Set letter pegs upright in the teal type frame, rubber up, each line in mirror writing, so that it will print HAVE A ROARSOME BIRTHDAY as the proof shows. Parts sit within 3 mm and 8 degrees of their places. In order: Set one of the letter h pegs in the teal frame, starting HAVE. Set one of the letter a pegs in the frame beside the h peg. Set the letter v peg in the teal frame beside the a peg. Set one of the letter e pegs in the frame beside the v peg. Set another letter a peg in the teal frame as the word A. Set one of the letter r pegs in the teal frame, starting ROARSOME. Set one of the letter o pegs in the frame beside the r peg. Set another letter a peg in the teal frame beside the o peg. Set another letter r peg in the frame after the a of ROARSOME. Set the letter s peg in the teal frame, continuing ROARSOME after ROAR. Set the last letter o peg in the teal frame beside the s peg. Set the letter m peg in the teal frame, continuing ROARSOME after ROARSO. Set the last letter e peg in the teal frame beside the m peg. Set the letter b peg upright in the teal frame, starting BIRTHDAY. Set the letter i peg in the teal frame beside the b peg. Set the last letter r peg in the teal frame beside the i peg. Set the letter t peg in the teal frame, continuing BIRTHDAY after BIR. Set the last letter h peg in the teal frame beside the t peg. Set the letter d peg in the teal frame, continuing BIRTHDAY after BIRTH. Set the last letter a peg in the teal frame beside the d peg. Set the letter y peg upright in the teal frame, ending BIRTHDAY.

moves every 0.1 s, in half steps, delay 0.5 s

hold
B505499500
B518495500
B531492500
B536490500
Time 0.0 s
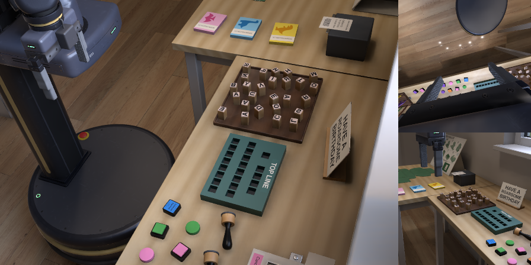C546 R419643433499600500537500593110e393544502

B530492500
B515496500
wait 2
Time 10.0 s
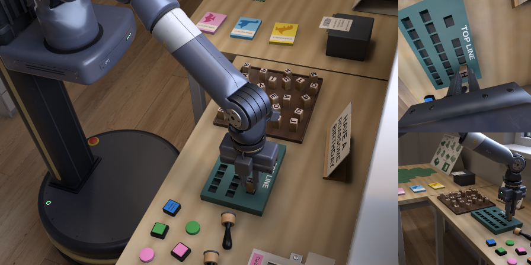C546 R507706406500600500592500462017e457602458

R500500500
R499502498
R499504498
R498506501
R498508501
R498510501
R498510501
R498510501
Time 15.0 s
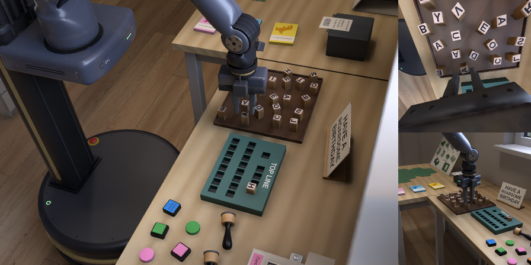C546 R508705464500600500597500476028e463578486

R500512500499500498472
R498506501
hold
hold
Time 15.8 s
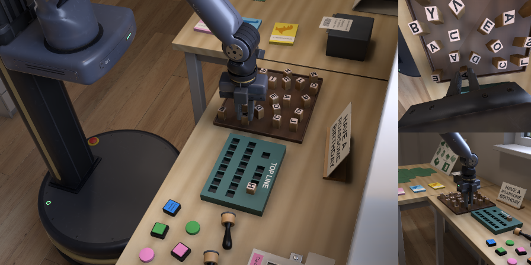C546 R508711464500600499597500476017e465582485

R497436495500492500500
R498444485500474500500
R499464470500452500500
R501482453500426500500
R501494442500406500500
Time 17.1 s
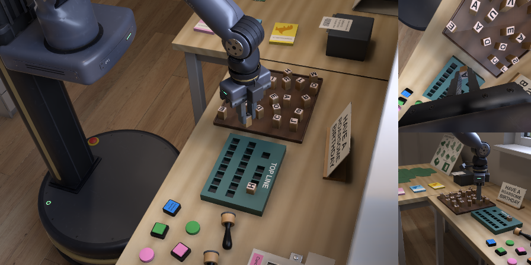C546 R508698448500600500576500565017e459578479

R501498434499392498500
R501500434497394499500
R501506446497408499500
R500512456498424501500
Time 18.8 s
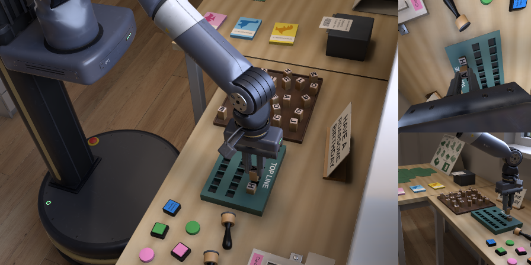C546 R509701411500600500408500538017e457597461

R498512501
R498516501
R499514498
R500508500
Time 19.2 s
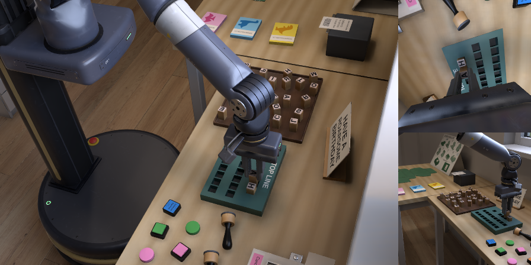C546 R509706412500600500408500538017e458599460

R497502499500500500500
hold
hold
R498498501
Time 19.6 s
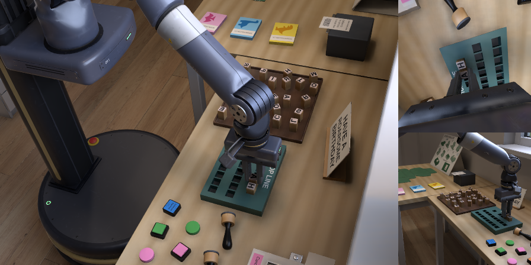C546 R509709412500600500408500538017e459602460

hold
hold
hold
R498498501500500500511
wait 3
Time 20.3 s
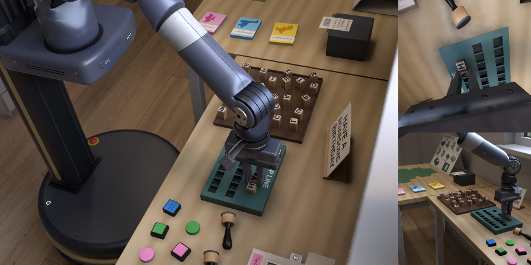C546 R509710412500600500408500538017e459602460

R498496501
R498486501
R498472501
R499454505500502500500
R502452520500506500500
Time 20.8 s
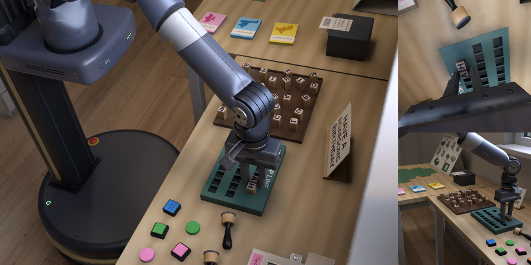C546 R509710412500600500408500538028e459602460

R506468545500514500500
R507488572500524500500
R512496597500534500500
R514498612500538500500
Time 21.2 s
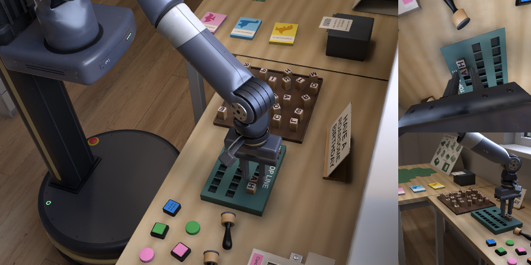C546 R509706412500600500408500538028e459600460

R516500618502540499500
R515500621502542499500
R514498619500542500500
R514498619501542502500
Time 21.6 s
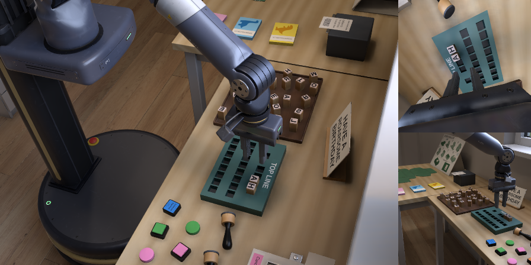C546 R511701424500600500414500551028e459592466

R515498621503540501500
R514498619502540499500
R514500615502540499500
R513502606502538499500
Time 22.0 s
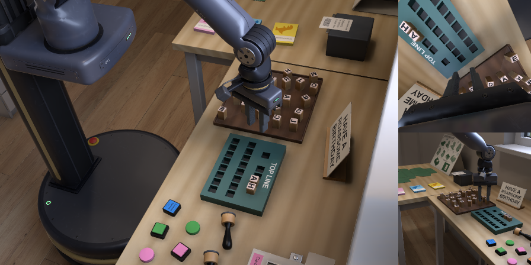C546 R514701449500600499433501574028e462583478

R510508585502530499500
R506516559501520502500
R504518530500512500500
R500514512
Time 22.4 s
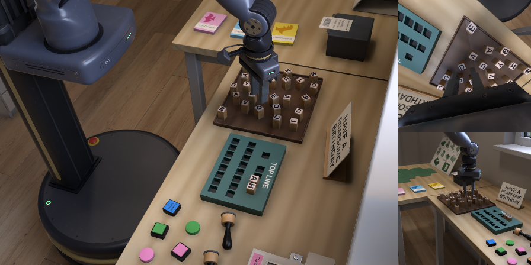C546 R518701475500600499458501591028e466579492

R497506502502500499500
R497502499
hold
hold
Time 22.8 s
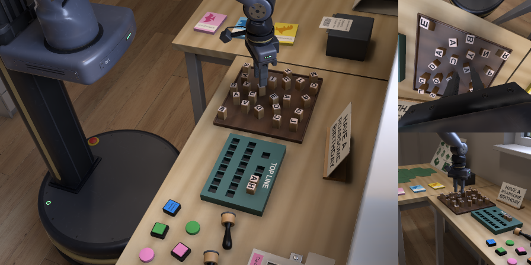C546 R520704491500600499476501597028e469578502

R499506498
R499514498
R499520498
R498520501
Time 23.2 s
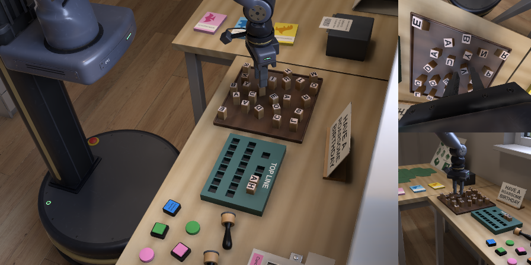C546 R520705492500600500477500597028e470580503

R498518501
R497514499500500500472
hold
hold
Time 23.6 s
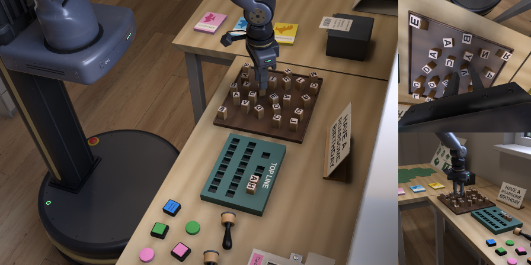C546 R521708492500600500477500597028e470581503

hold
hold
hold
hold
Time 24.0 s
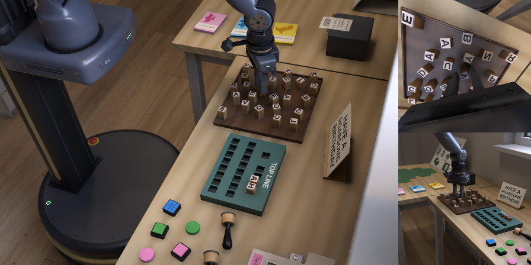C546 R521711492500600500477500597028e472584502

R498488501
R497474499
R498452497
R497436490500498500500
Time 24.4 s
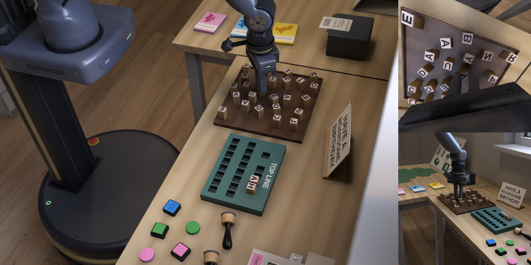C546 R521711491500600500477500597017e472584502

R495442468500488500500
R491464441500478500500
R487484410500468500500
R485494386500460500500
R483500371500454500500
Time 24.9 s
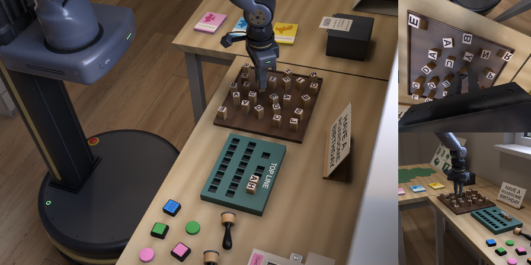C546 R521706491500600500477500597017e470580503

R483498368497452499500
R482498369497450499500
R482498369497450499500
R482500369499452498500
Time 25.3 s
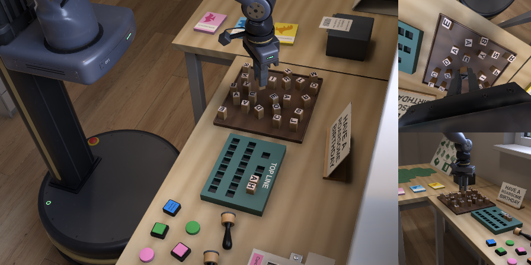C546 R519698480500600500463500593017e465576497

R483500376500454500500
R486506392498460501500
R488510412497466499500
R491512445497478499500
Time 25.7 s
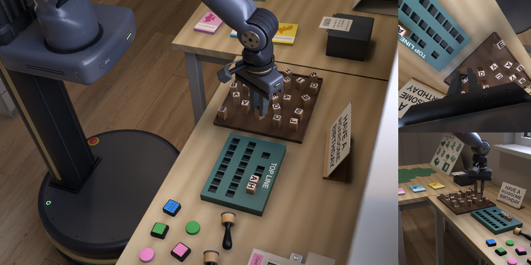C546 R516697451500600500433500574017e462580482

R495512471499490498500
R498508492
R499502498
hold
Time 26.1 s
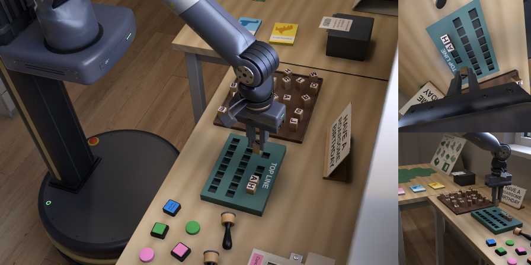C546 R512698425500600501412499548017e459590468

hold
hold
hold
hold
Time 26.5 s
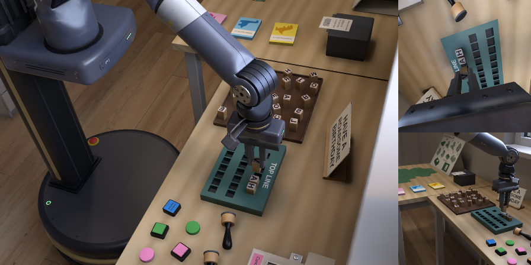C546 R511701417500600500408500539017e459595463

R499498503
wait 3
R498508501
R498518501
R497524499
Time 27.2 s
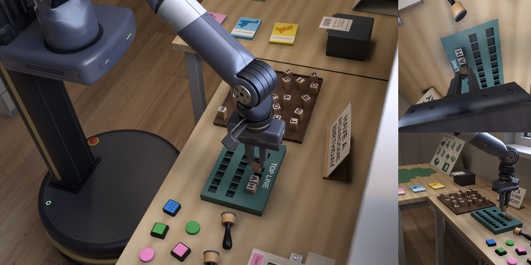C546 R511701417500600500408500539017e459595464

R497524499
R498520501
R498514501
R498512501
R498514501
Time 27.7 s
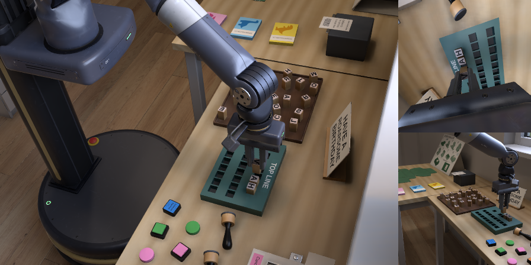C546 R511703417500600500408500539017e459596463

R498512501
R498508501
R498504501
hold
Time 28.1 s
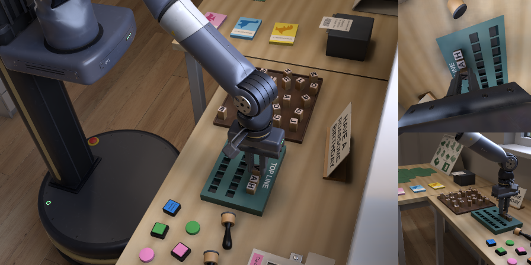C546 R511708417500600500408500539017e460599462

hold
R498502501500500500511
hold
hold
